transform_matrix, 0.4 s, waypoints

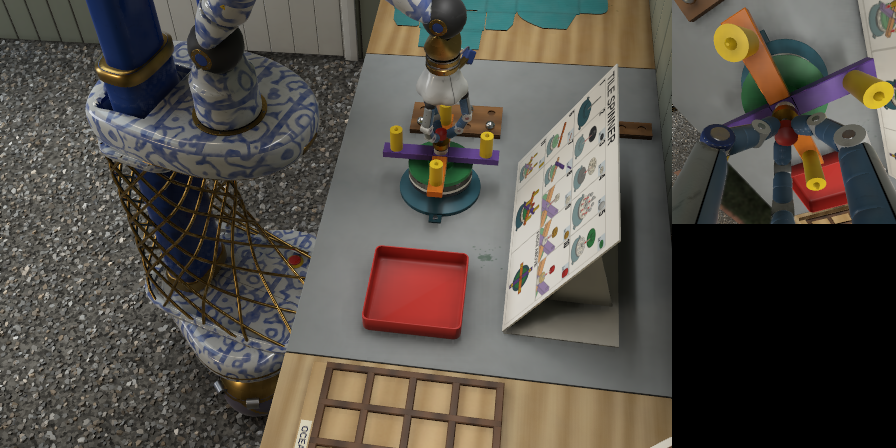R 528 28 149, 0 0 -100, 77 -64 0, 14, tips 0 -13 146, 14 9 146, -15 7 146. Base. Camera 984 -1105 1228, -36 58 -73, 88 46 -7
matrix: 0.638 0.770 -0.004 0.528 0.770 -0.638 -0.004 0.028 -0.005 0.000 -1.000 0.149; gripper: 0.014; thumb: 0.000 -0.013 0.146; index: 0.014 0.009 0.146; middle: -0.015 0.007 0.146
base: 0.000 0.000 0.000

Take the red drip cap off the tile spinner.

matrix: 0.639 0.769 -0.005 0.528 0.769 -0.639 -0.004 0.028 -0.007 -0.001 -1.000 0.163; gripper: 0.020; thumb: 0.000 0.013 0.129; index: -0.018 -0.011 0.120; middle: 0.019 -0.008 0.121
